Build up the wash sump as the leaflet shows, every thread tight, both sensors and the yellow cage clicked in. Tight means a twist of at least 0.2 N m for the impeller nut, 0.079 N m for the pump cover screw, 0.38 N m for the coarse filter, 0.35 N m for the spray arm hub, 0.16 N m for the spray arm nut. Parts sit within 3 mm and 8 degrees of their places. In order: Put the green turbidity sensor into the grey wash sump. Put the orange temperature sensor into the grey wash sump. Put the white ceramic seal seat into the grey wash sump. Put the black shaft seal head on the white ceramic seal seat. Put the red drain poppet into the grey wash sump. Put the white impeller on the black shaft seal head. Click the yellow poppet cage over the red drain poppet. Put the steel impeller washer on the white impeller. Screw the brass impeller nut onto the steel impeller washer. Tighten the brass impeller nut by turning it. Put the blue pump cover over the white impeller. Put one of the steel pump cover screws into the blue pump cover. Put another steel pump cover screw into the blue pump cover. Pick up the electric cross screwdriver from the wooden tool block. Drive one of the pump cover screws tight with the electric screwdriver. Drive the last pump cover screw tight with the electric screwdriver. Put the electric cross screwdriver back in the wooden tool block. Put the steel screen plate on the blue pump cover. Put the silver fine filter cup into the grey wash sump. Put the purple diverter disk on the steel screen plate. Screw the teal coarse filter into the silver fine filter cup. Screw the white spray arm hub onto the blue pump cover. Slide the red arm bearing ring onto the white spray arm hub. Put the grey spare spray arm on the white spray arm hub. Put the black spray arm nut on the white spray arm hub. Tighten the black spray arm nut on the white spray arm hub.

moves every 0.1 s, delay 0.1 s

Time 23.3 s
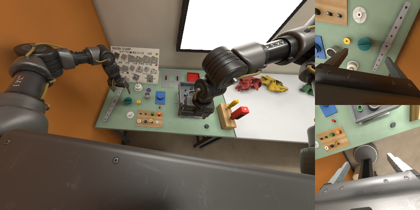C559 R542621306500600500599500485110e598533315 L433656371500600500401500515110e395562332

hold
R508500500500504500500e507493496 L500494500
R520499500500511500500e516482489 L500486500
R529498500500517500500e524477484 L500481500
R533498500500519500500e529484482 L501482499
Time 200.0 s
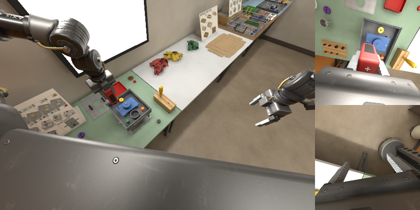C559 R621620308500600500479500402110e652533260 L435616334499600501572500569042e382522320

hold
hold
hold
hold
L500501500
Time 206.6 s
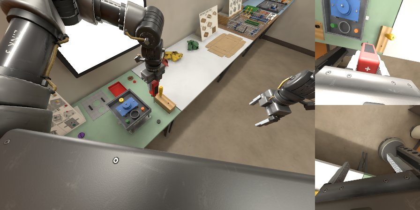C559 R621620308500600500479500402110e652533259 L497614347499600500573501569042e442520336

L545524522
L543524522501501500500
L538524520
L523523514
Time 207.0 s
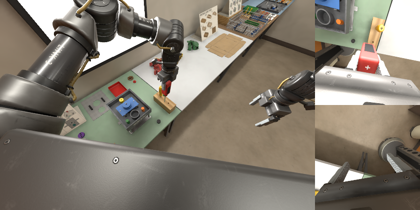C559 R621620308500600500479500402110e652533260 L513623355499600500573501568041e462530336

L509521507
L500515502
L497507501e501503500
L498502500e502498499
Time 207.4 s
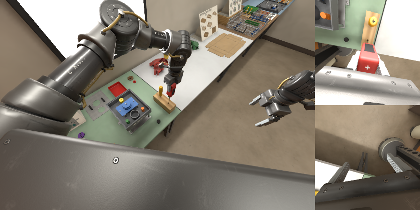C559 R621620308500600500479500402110e652533259 L522633359499600500574500568041e471538334

L499500500
hold
hold
hold
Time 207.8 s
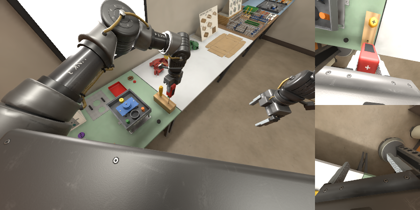C559 R621620308500600500479500402110e652533259 L521634359499600500573500568041e471537334

hold
hold
hold
hold
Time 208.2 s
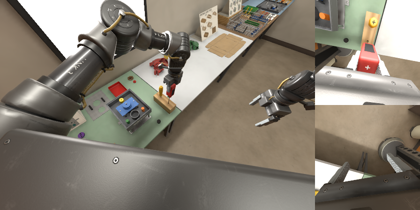C559 R621620308500600500479500402110e652533259 L521634359499600500573500568041e471537334

L499498501
L498497501
L498497501
hold
hold
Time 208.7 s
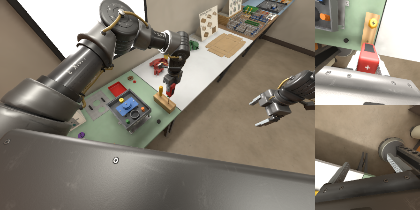C559 R621620308500600500479500402110e652533259 L521634360499600500573500568041e471537334

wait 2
L500499500
L499500500
L499503500
L500505500
L500507500
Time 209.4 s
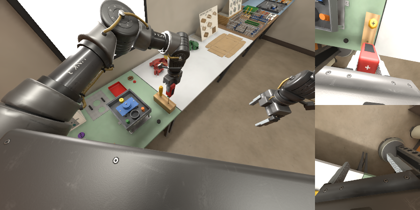C559 R621620308500600500479500402110e652533259 L521635360499600500573500568041e471538334

L500508499
L499511499
L499516500
L499521500
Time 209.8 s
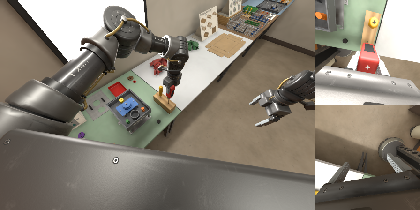C559 R621620308500600500479500402110e652533260 L521639360500600500573500568041e471541334

L499525500
L500523500
L500519500e502522499
L499510500e500513499
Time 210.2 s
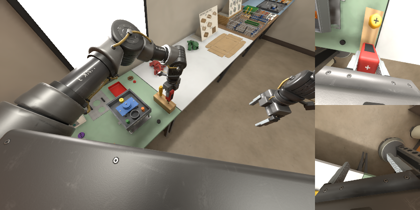C559 R621620308500600500479500402110e652533259 L521649360500600500574500568041e473548334

hold
hold
hold
L500499500501500501514
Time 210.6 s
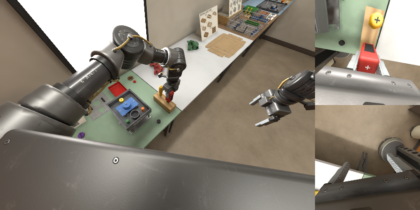C559 R621620308500600500479500402110e652533259 L521651360500600500573500568041e473552334

hold
hold
hold
hold
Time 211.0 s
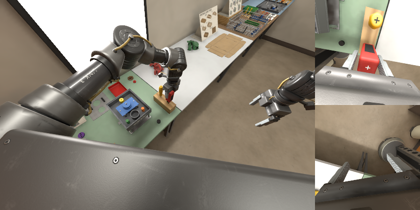C559 R621620308500600500479500402110e652533260 L521650360499600501573500568055e473551334

hold
hold
L499494500
L499487500
L500479500
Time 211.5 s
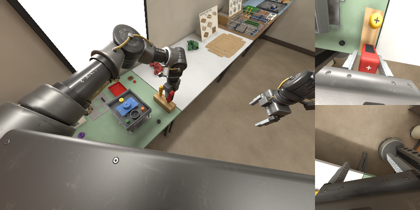C559 R621620308500600500479500402110e652533259 L521649360499600501573500568055e473551334

L500473499
L500468500
L497467500
L481474500
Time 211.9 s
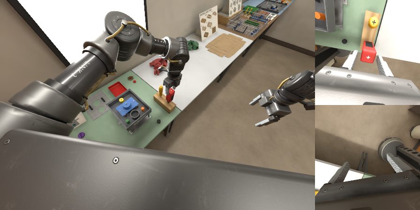C559 R621620308500600500479500402110e652533260 L521639360499600501574500568055e471543335

L464482500
L449488500
L443489500
L441488500499499500500e443483506
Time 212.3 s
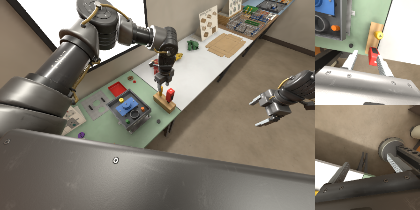C559 R621620308500600500479500402110e652533259 L506630360499600501573500568055e457536338

L443488499
L443488499
L443490499
L442493500
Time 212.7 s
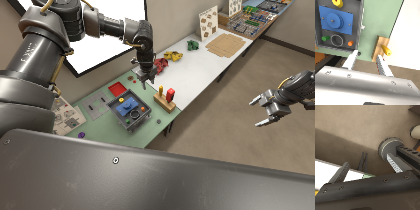C559 R621620308500600500479500402110e652533260 L485626360499600501573500568055e434530340

L442498500e448495491
L443507500e452500490
L444515500e454506489
L446523500500500500500e457513489
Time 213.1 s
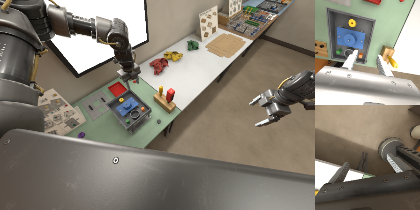C559 R622620308500600500479500402110e653533259 L459626360499600501573500568055e413528336

L449526500e462516489
L449528500e464518488
L449529499500499500500e464522486
L448528499e462525483
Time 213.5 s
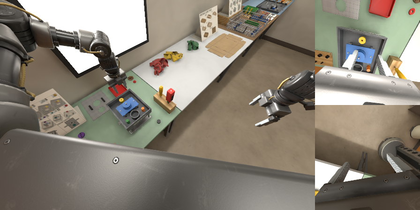C559 R621620308500600500479500402110e652533259 L437637360500600500573500568055e396534332

L449528500
L449528500e469524482
L449528500e470524481
L449528499
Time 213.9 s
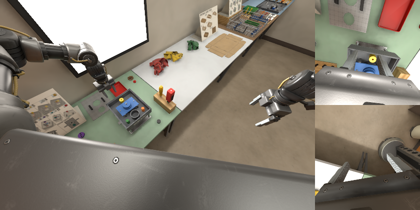C559 R621620308500600500479500402110e652533259 L416649360500600500572500569055e382544325

L449528499500500500500
L449528500
L449527500e483521483
L449527500e487521487
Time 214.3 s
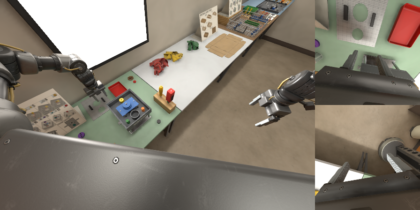C559 R621620308500600500479500402110e652533260 L395661360500600500572500569055e373552318

L449528499
L449528500
L449528500
L452527500500499500500
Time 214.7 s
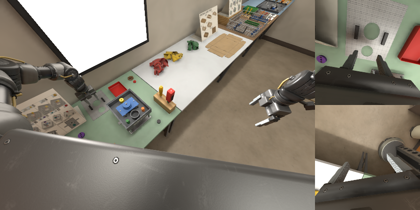C559 R622620308500600500479500402110e652533260 L375672360500600500572500569055e369561314

L456526499
L471525500
L487523500
L498516500
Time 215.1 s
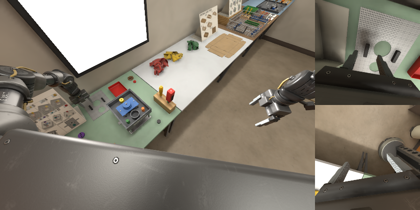C559 R622620308500600500479500402110e653533259 L359683360501600499572500570055e372570314

L501508501
hold
hold
hold
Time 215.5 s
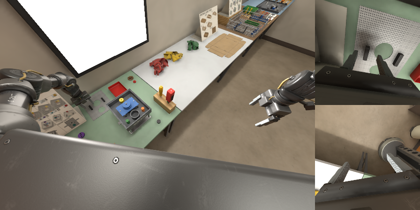C559 R621620308500600500479500402110e652533259 L359686360500600499572500570055e374574315

hold
hold
L501508497
L502516494
L502519495
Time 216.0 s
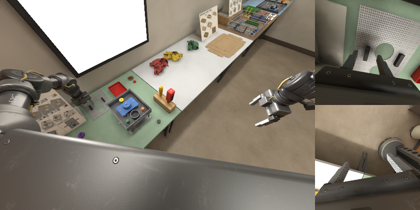C559 R621620308500600500479500402110e652533260 L359687359500600500572500570055e374575314

L500516498
L499510500
hold
hold
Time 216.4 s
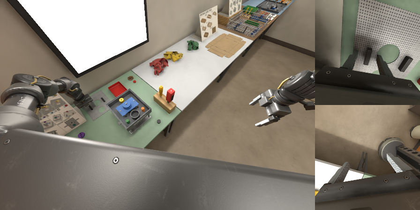C559 R621620308500600500479500402110e652533259 L360694358500600499572500570055e377581315

L500500500501500500460
L500500500501500500460
L500499500500500500460
hold
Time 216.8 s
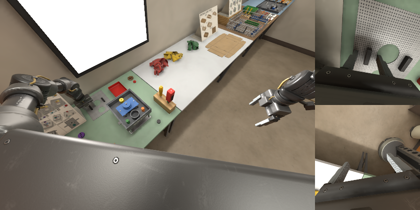C559 R621620308500600500479500402110e652533260 L360694358500600500572500570047e376580314

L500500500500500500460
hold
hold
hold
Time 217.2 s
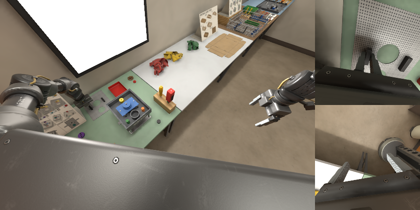C559 R621620308500600500479500402110e652533259 L360694358500600500572500570013e376580314

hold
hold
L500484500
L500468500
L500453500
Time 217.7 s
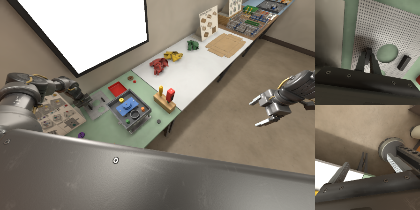C559 R622620308500600500479500402110e652533259 L360690358500600500572500570015e375578314

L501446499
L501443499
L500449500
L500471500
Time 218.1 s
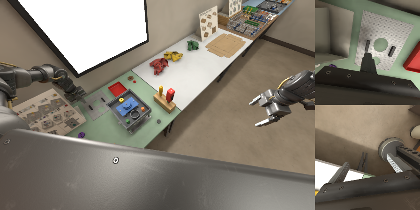C559 R621620308500600500479500402110e652533260 L360668358500600501572500570000e365562309

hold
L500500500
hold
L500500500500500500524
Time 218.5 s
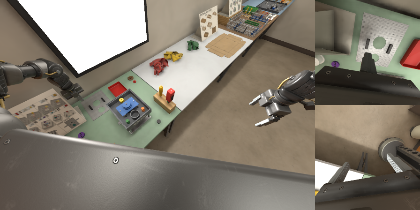C559 R621620308500600500479500402110e652533259 L360664358500600500572500570000e363558307

hold
hold
hold
hold
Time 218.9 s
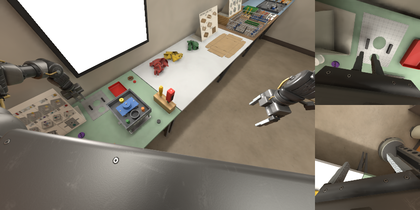C559 R621620308500600500479500402110e652533260 L360664358500600500572500570024e363558308

hold
hold
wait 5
L503492500
L509487499501500501500
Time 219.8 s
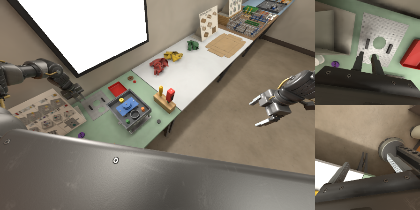C559 R621620308500600500479500402110e652533259 L360664358500600500572500570024e363558308

L523496498503500503500
L535512498504500504500
L540524504505500505500
L538528513505500505500
